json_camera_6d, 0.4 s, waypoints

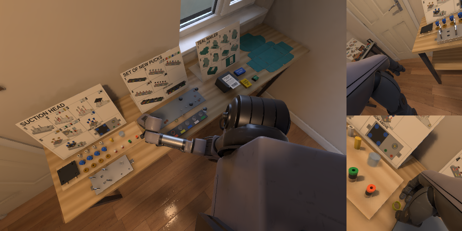R -183 75 889, 0 46 89, -72 -62 31, 26, tips 15 26 125, 22 67 126, 5 67 125, -11 40 66, -27 37 59. L -233 591 463, 0 45 89, 97 22 -11, 96, tips 15 12 123, 26 -105 124, 5 -106 125, -16 -106 122, -40 -102 103. Base. Camera 865, 0 -45 -89
{"right": {"position": [-0.183, 0.075, 0.889], "rotation": [-0.690, 0.643, -0.333, -0.724, -0.615, 0.312], "gripper": 0.026, "thumb": [0.015, 0.026, 0.125], "index": [0.022, 0.067, 0.126], "middle": [0.005, 0.067, 0.125], "ring": [-0.011, 0.040, 0.066], "little": [-0.027, 0.037, 0.059]}, "left": {"position": [-0.233, 0.591, 0.463], "rotation": [0.250, -0.866, 0.433, 0.968, 0.224, -0.111], "gripper": 0.096, "thumb": [0.015, 0.012, 0.123], "index": [0.026, -0.105, 0.124], "middle": [0.005, -0.106, 0.125], "ring": [-0.016, -0.106, 0.122], "little": [-0.040, -0.102, 0.103]}, "base": [0.000, 0.000, 0.000]}

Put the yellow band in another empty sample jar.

{"right": {"position": [-0.183, 0.075, 0.892], "rotation": [-0.703, 0.634, -0.321, -0.711, -0.630, 0.312], "gripper": 0.025, "thumb": [0.015, 0.026, 0.125], "index": [0.022, 0.067, 0.126], "middle": [0.005, 0.067, 0.126], "ring": [-0.011, 0.040, 0.066], "little": [-0.027, 0.037, 0.059]}, "left": {"position": [-0.233, 0.591, 0.463], "rotation": [0.250, -0.866, 0.432, 0.968, 0.224, -0.112], "gripper": 0.096, "thumb": [0.015, 0.012, 0.123], "index": [0.026, -0.105, 0.124], "middle": [0.005, -0.106, 0.125], "ring": [-0.016, -0.106, 0.122], "little": [-0.040, -0.102, 0.103]}, "base": [0.000, 0.000, 0.000]}
